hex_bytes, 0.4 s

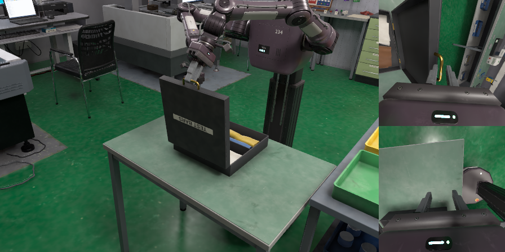R 31 667 1536, 0 100 0, 67 0 74, 52. L 9 402 1069, -40 80 -44, -52 -60 -61, 21. Base. Camera 797, 1 48 88, 100 -1 0

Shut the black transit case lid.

800800800800800800880800806813800800800CEF800800800
